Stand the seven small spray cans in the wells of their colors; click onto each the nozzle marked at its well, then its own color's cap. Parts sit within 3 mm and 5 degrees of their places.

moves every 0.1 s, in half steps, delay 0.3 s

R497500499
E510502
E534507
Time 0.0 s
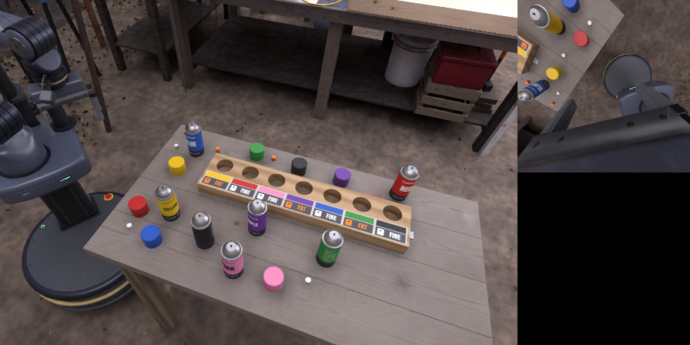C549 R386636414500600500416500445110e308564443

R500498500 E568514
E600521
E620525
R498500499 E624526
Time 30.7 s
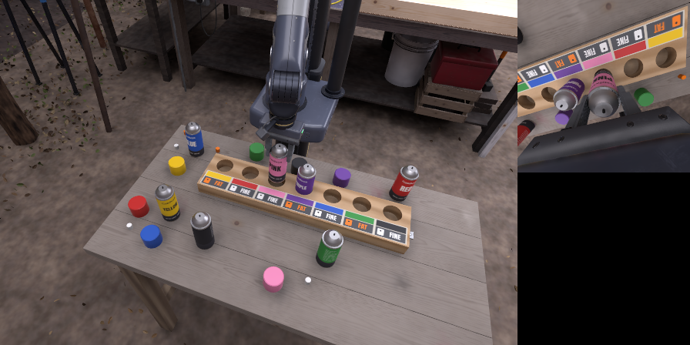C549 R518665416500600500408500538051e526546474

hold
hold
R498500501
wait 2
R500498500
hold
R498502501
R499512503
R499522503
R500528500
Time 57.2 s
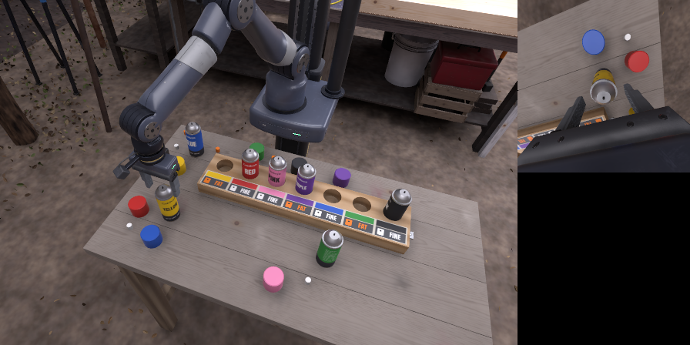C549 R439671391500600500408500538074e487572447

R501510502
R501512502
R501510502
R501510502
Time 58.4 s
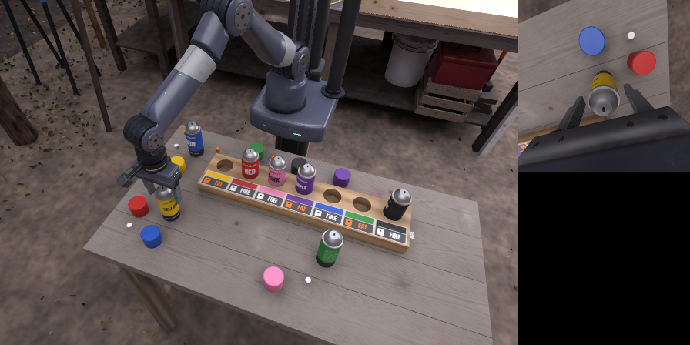C549 R439678390500600500408500538074e485575445

hold
R501482504
R506466509
R519450520
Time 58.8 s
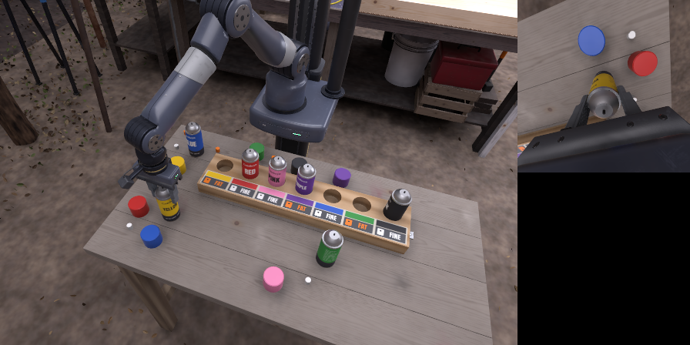C549 R439679390500600500408500538051e485576445

R531440535
R546448550
R558460563
R564474567
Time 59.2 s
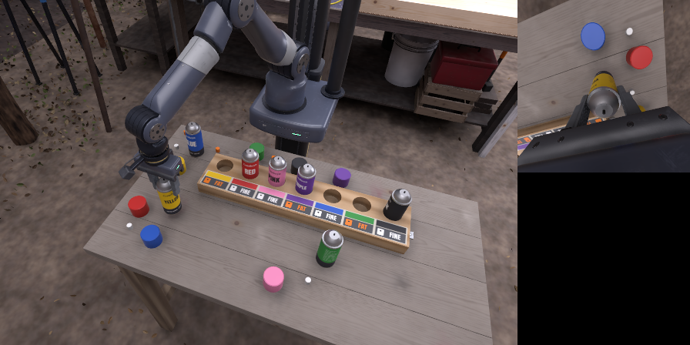C549 R441671393500600500408500538051e487571448

R564484569
R565490571
R565492571
R562492570
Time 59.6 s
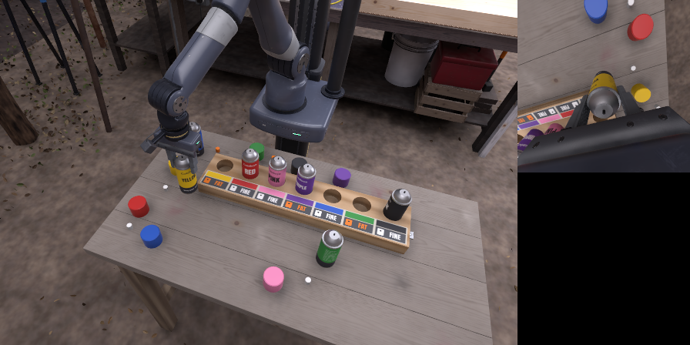C549 R454664406500600500408500538051e497559459

R562492570
R555496562
R545500549
R527508530
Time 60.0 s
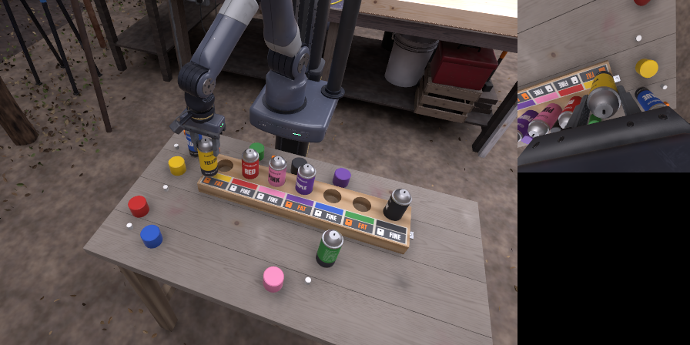C549 R468663422500600500408500538051e507550470

R513514516
R505510507
hold
hold
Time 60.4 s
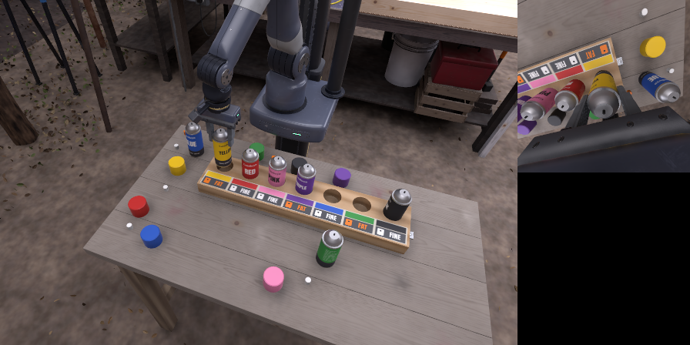C549 R477664431500600500408500538051e513547478

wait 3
R498500501
hold
hold
R500498500
hold
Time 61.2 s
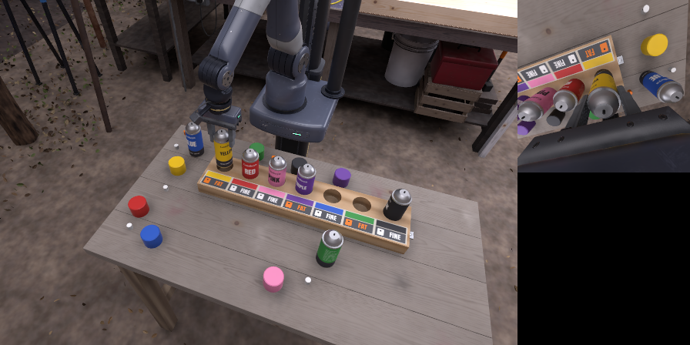C549 R477665431500600500408500538051e513547478

R500500500
R501508502
R501518502
R501526502
R500528500
R498530501
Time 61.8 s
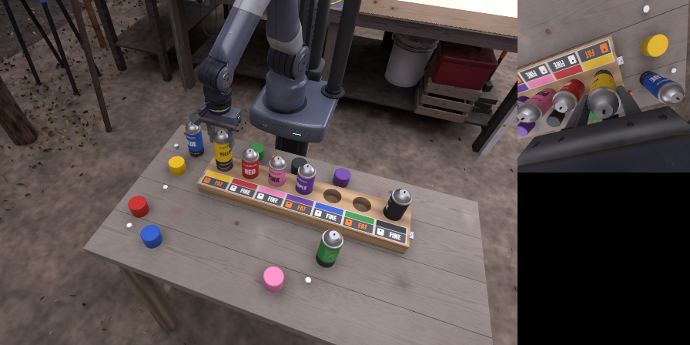C549 R477666431500600500408500538051e512547477

R498530501
R501526502
R501520502500500500519
R501512502
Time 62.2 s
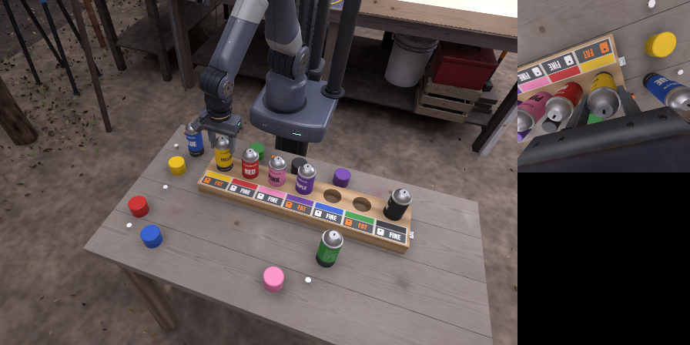C549 R477673431500600500408500538051e509549473

R500506500
hold
hold
hold
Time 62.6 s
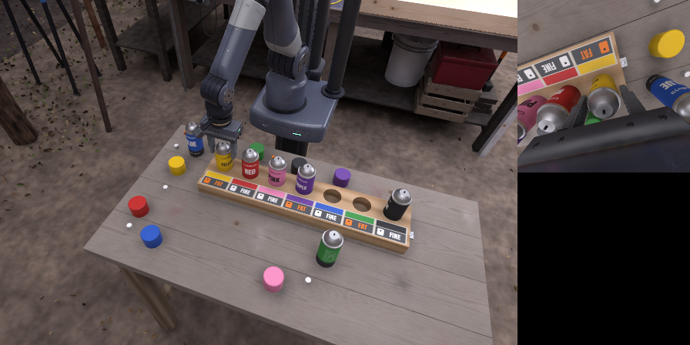C549 R477677431500600500408500538064e507551470

R501472502500500500504
R499442503
R496416506
R489404511
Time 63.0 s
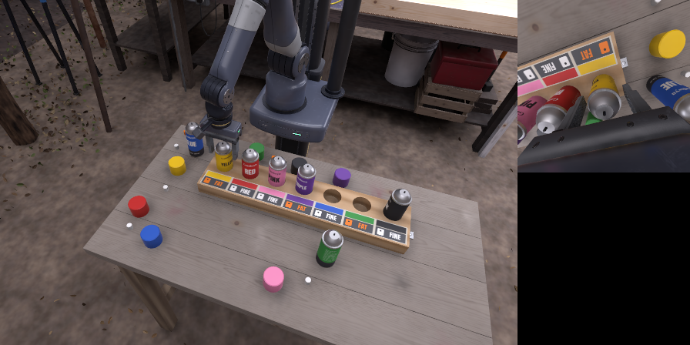C549 R477678431500600500408500538070e507551469

R471410529
R448430549
R431470564
R423504572
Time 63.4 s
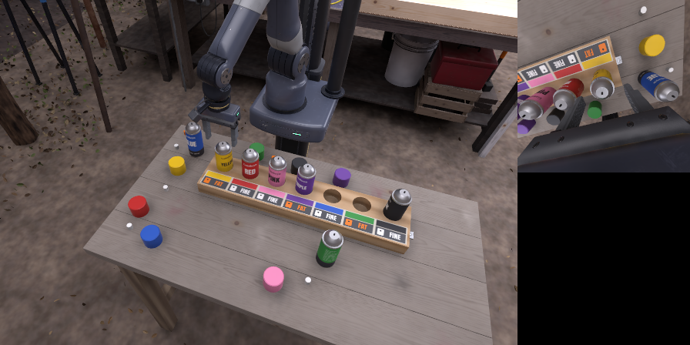C549 R476661432500600500408500538074e515546480

R423526572
R426534568
R447548549
R469560530
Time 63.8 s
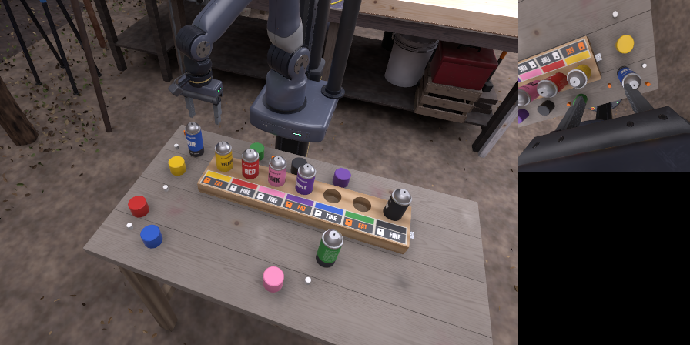C549 R463653445500600500408500538074e515545487

R487550512
R497534503
R501518502
hold
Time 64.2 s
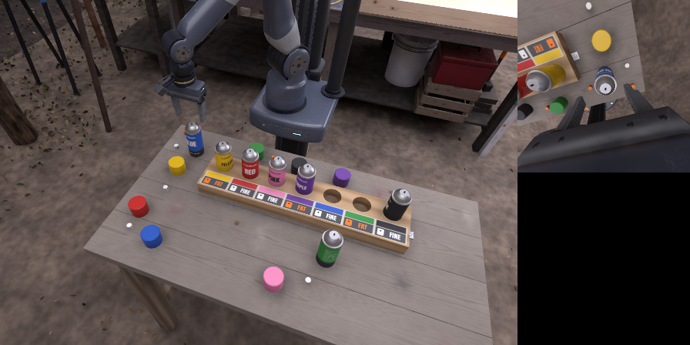C549 R451663456500600500408500538074e505547485

hold
hold
R502502499
R502506499
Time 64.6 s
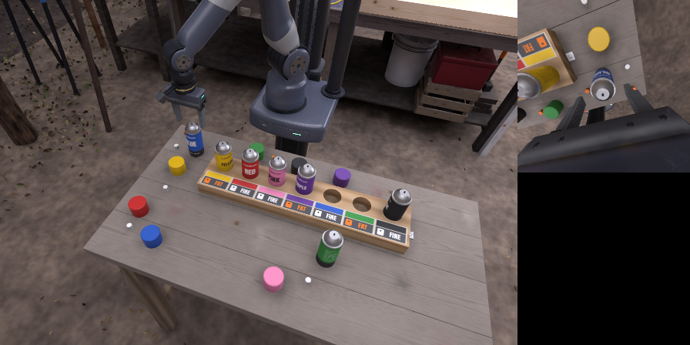C549 R451667456500600500408500538074e502548484

R500508500
R500510500
R501512502
R503512501
R500510500
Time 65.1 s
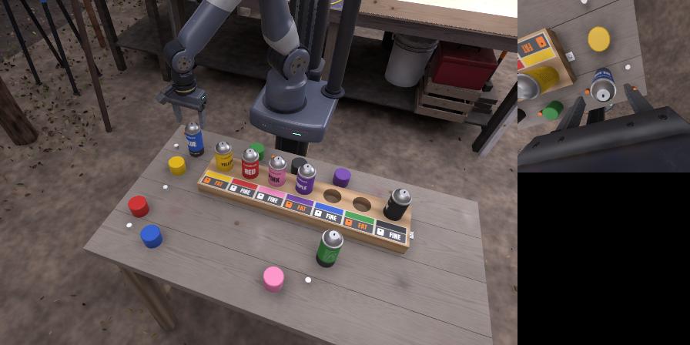C549 R451669456500600500408500538074e501549483

R500510500
R500510500
R501510502
R501512502
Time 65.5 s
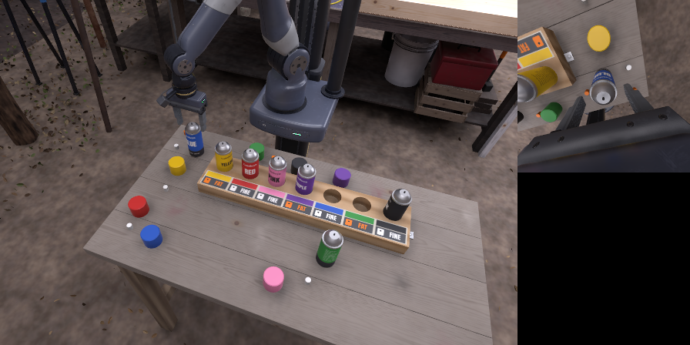C549 R451671456500600500408500538074e499549482

R500512500
R500510500
R500510500
R500510500
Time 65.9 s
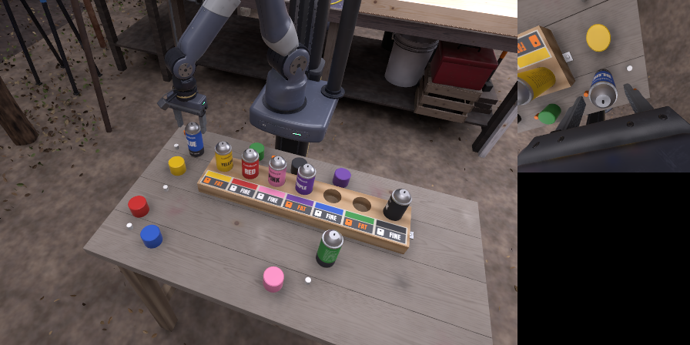C549 R451674456500600500408500538074e498550481

R500510500
R501510502
R501512502
R500510500500500500468
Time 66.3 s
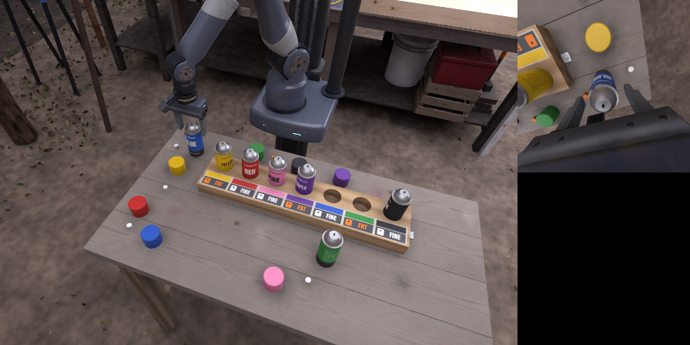C549 R451676456500600500408500538074e496551480

R500508500
R500506500
hold
hold
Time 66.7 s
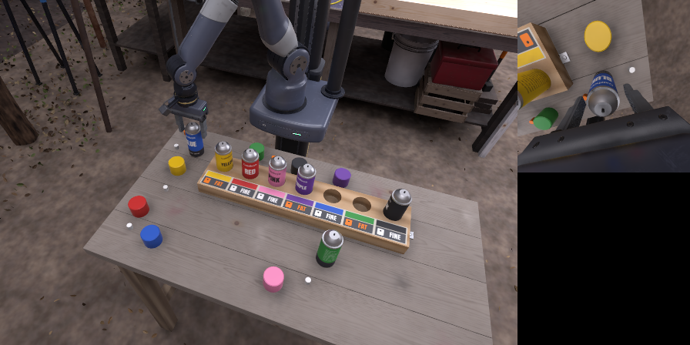C549 R451679456500600500408500538069e494552479

R503482501
R504460500
R506434498
R510416494
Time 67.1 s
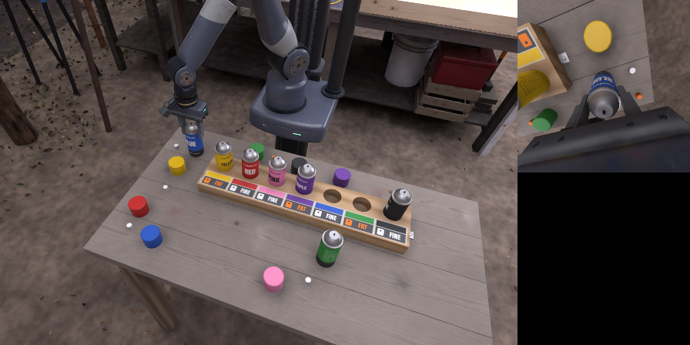C549 R451679456500600500408500538051e493553479

R520404490
R530402488
R542404481
R552414475
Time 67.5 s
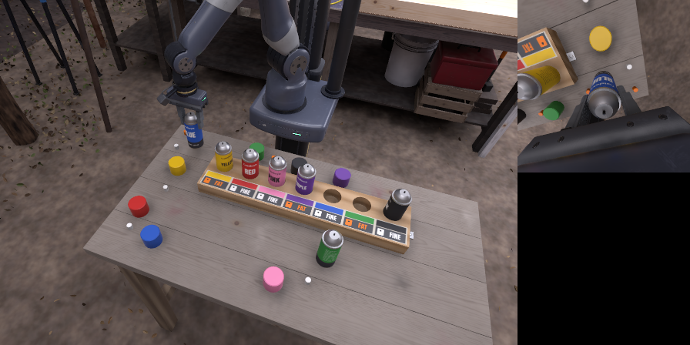C549 R452667455500600500408500538051e503548484

R563424468
R571434463
R581446459
R586458457
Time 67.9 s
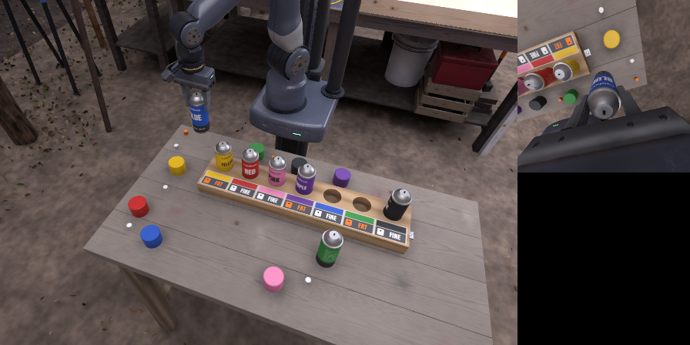C549 R461646451500600500408499538051e519544492

R590470455
R592478455
R595486451
R593492452
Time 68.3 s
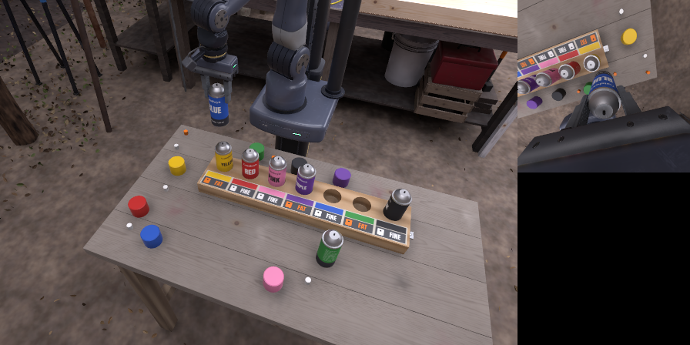C549 R478634442499600500408499538051e530543500

R593498452
R593502452497500499500
R595504451
R595504451
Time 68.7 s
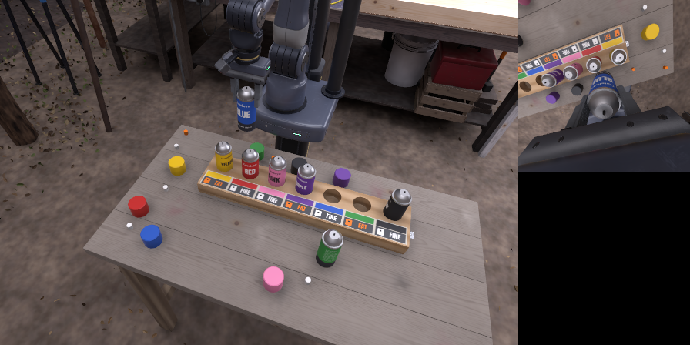C549 R498630432499600500408499538051e531543503

R595504451
R596504450
R596506450
R595510451
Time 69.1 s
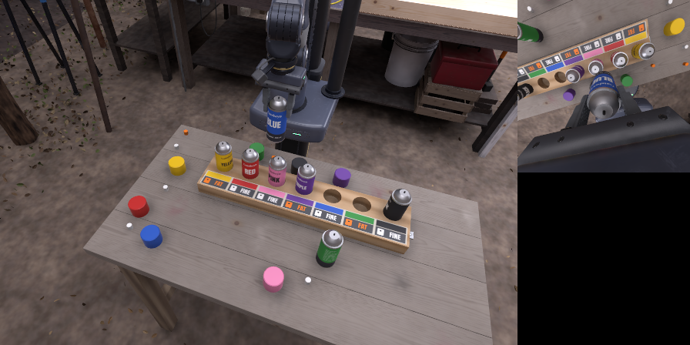C549 R518631422499600500408500538051e529543499

R595518451
R589528453
R582546456
R569566464
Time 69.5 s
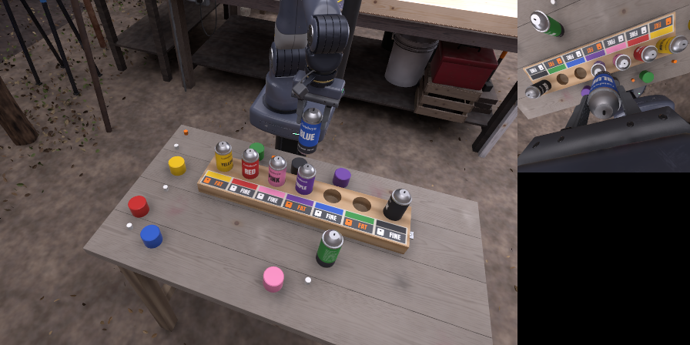C549 R539632411499600500408500538051e530543489

R544586476
R520598490
R504592499
R500576500
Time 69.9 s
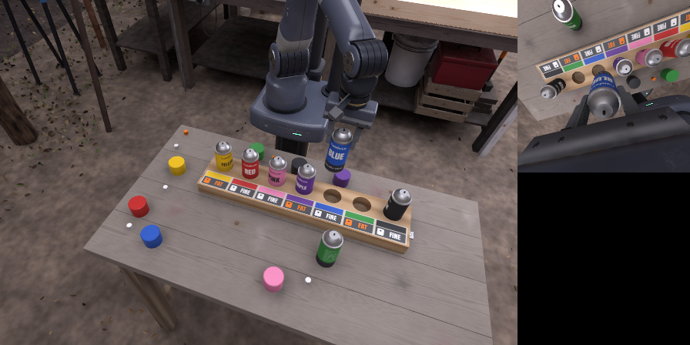C549 R556641401500600500408500538051e536546474

R498552501
R498530501
R497514503
hold
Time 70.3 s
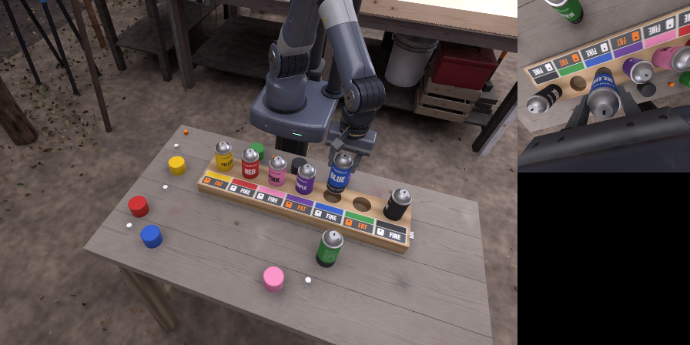C549 R559661400500600500408500538051e540551463

hold
hold
hold
R500508500
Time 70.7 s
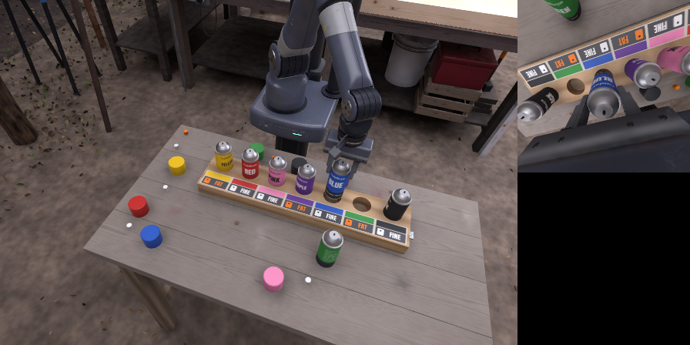C549 R559665400500600500408500538051e541552461

R498518501
R498526501
R498528501
R498530501
R499530503
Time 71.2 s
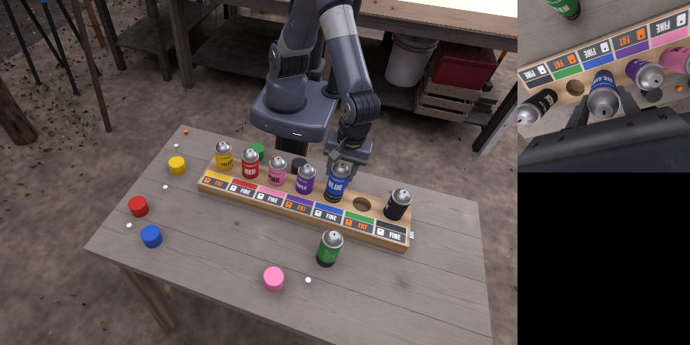C549 R559668400500600500408500538051e541553460

R499526503
R499520503500500500519
R499512503
R498504501
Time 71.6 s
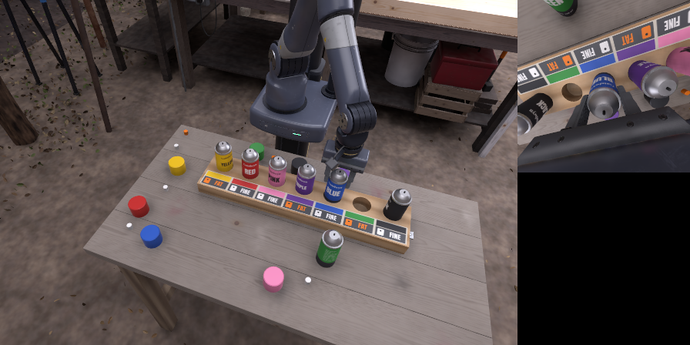C549 R559675400500600500408500538051e543555455

hold
hold
hold
hold
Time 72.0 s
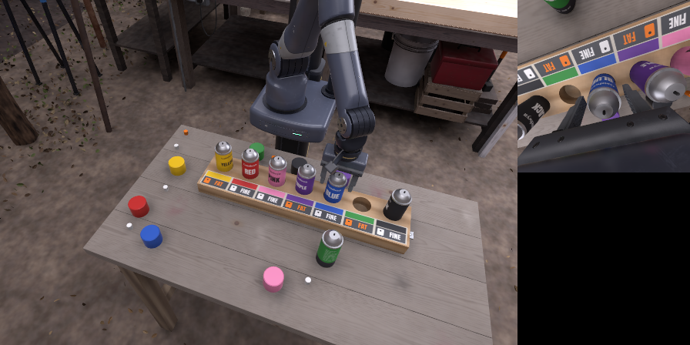C549 R559678399500600500408500538070e543556453

hold
hold
hold
R499498503
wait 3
R496480489500500500504
R490462470
R482460440
R479472416
R478478401
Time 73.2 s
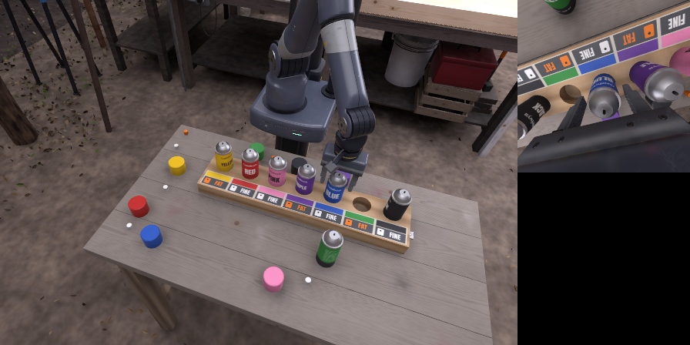C549 R559676399500600500408500538070e543556454

R476480402
R475480400
R476482404
R479486416
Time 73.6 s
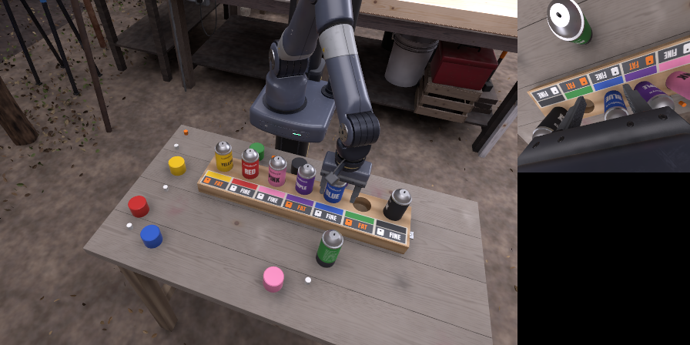C549 R555669381500600500408500538074e541560447

R483490431
R489502457
R494512479
R497510493
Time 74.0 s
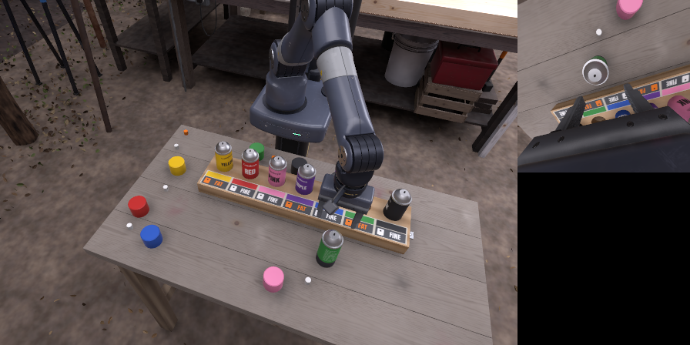C549 R550665360500600500408500538074e539570435

hold
hold
hold
hold
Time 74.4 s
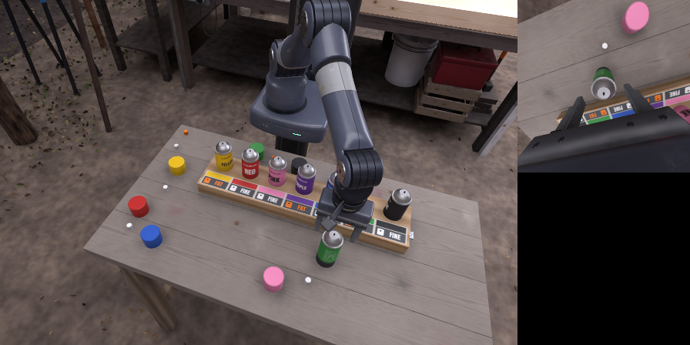C549 R548667353500600500408500538074e539575430

hold
R499502503
R499506503
R497508503
R497510503
R499510503
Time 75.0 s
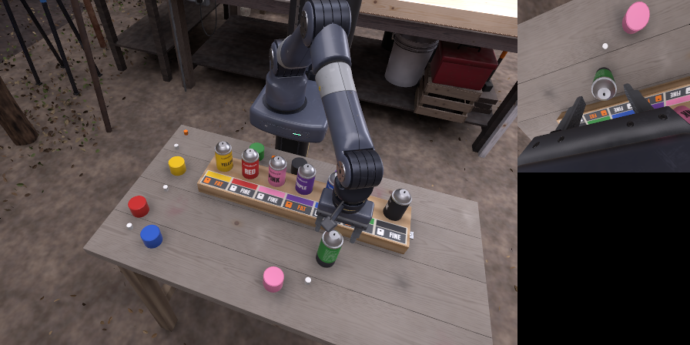C549 R548668353500600500408500538074e539575430

R499510503
R499510503
R499508503
R499508503
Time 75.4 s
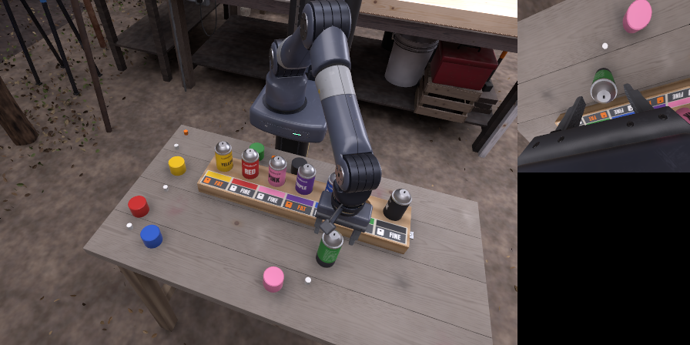C549 R548670353500600500408500538074e539576429

R499508503
R499508503
R499510503
R499510503
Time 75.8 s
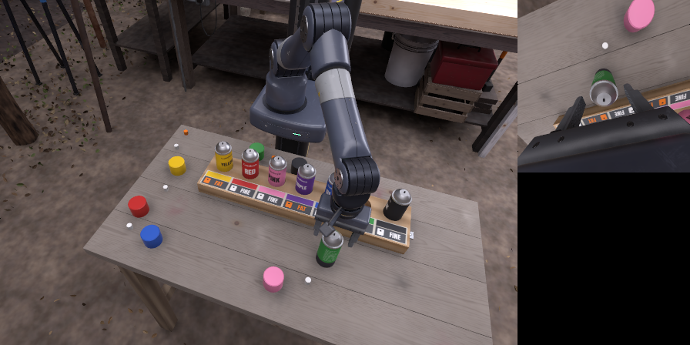C549 R548673354500600500408500538074e539577429

R499510503
R499508503
R499508503
R499510503
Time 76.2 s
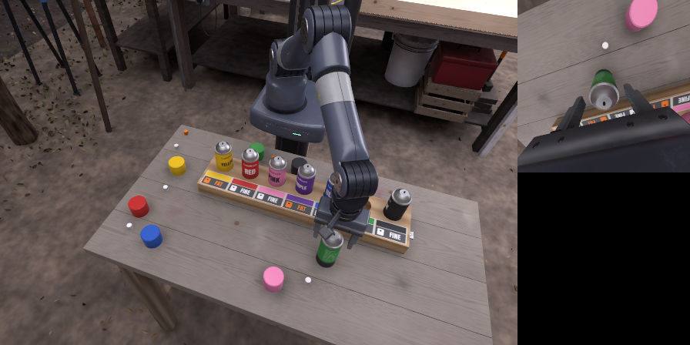C549 R548675353500600500408500538074e539578428

R498510501
R498508501500500500468
R499504503
hold
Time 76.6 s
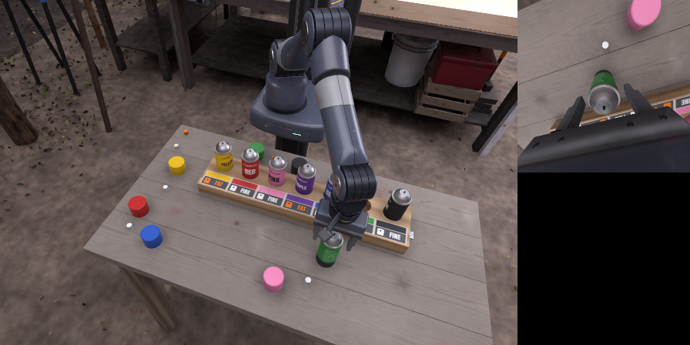C549 R548678353500600500408500538074e539579427

hold
hold
hold
hold
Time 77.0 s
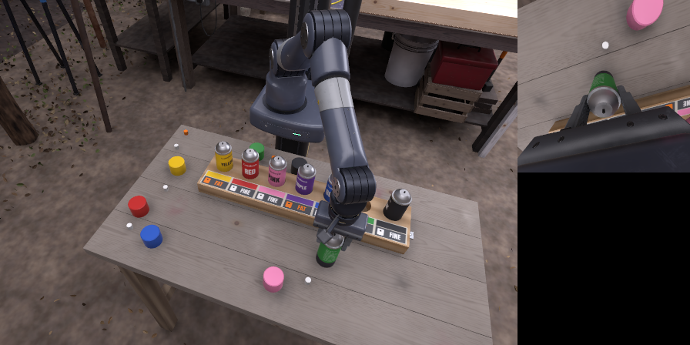C549 R548679353500600500408500538052e539580427

R500480504
R504460509
R513440521
R526432537
R542438556
R554456571
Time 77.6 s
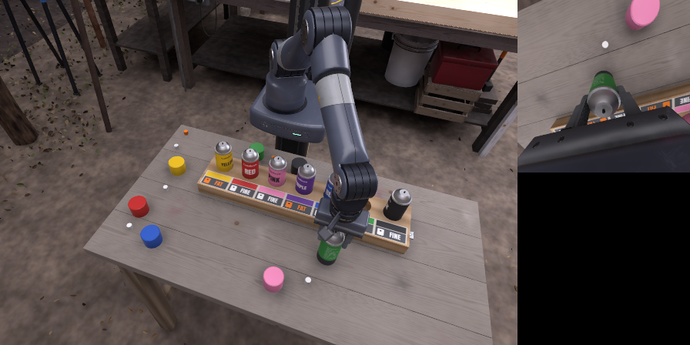C549 R549675354500600500408500538051e539578428

R563474582
R564488584
R565494586
R561496583
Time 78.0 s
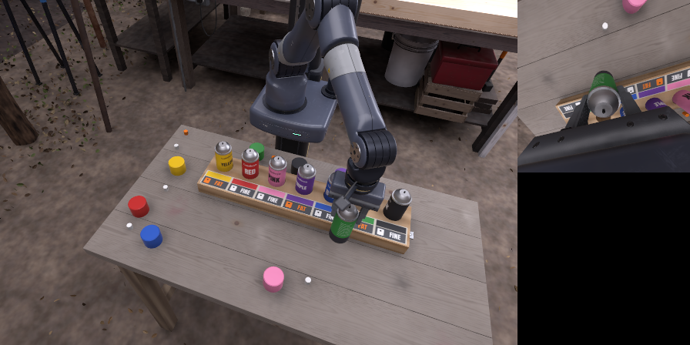C549 R558663365500600500408500538051e543567439

R555500573
R543504558
R526510539
R515514520
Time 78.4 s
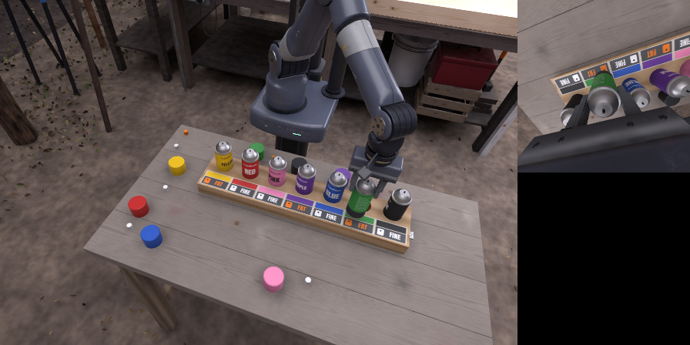C549 R572662383500600500408500538051e548559450

R505510507
R499502503
hold
hold
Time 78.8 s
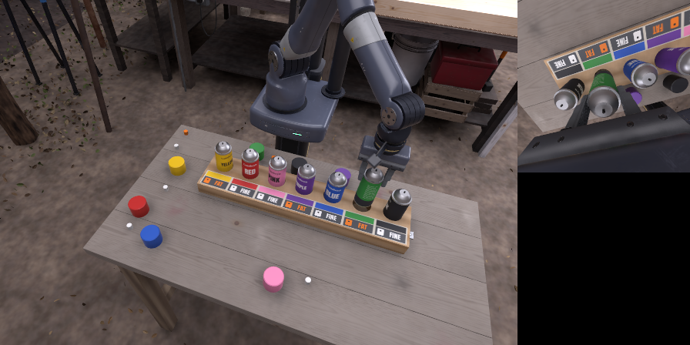C549 R579664392500600500408500538051e551557454

R498508501
R500518500
R498524501
R499528503
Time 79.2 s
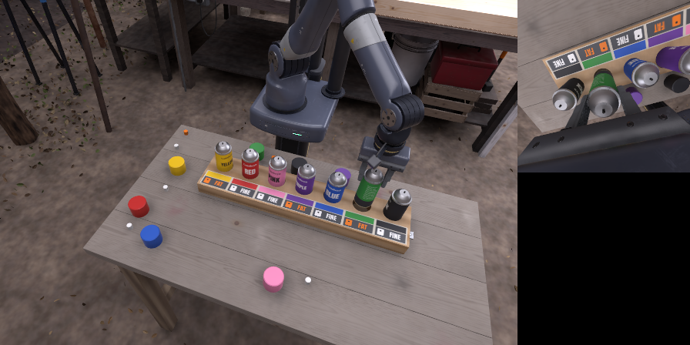C549 R579665392500600500408500538051e551558454

R499532503
R499530503
R498526501
R498518501499500498519
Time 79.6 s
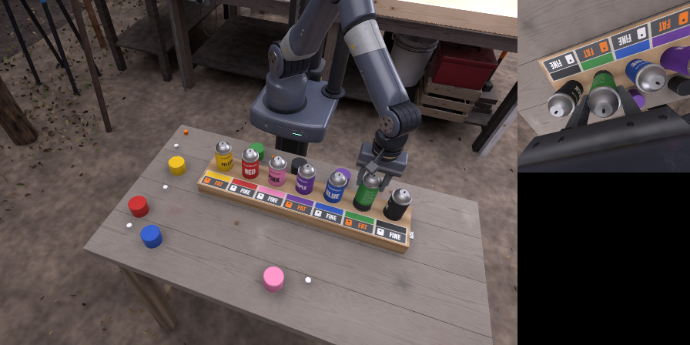C549 R579670392500600500408500538051e552559452

R498512501
hold
R499500503
R499500503
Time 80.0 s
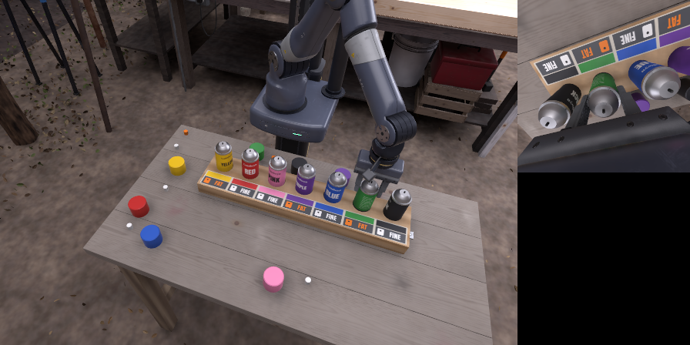C549 R579676392500600500408500538051e553562449

hold
hold
hold
hold
R498472501
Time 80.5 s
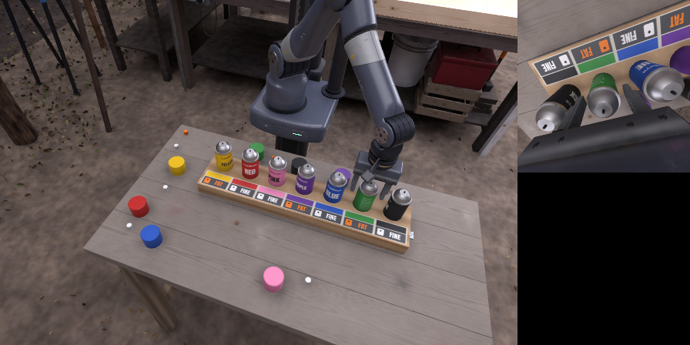C549 R579677392501600500408501538070e553562448

R498442501
R494414502
R487402505
R461410509
R433424510
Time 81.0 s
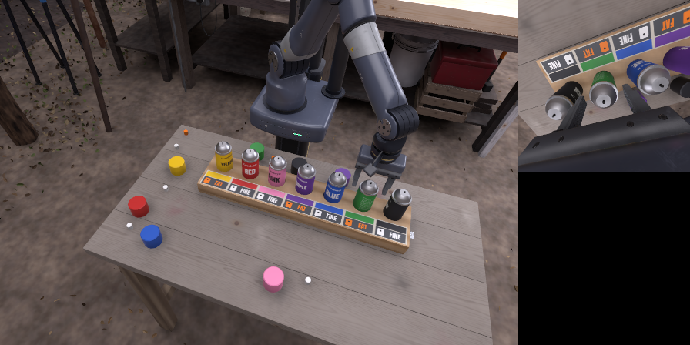C549 R579669392501600500408501538070e552560451

R410452512
R399478517501500502466
R393498517
R390510516
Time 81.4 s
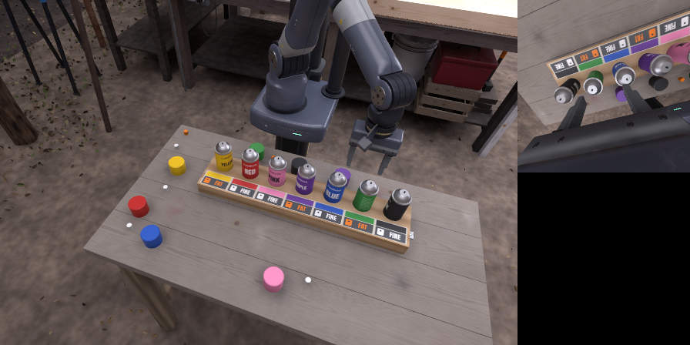C549 R569651394501600499408501538070e544552462

R392518515
R393524517
R395526516
R396526516
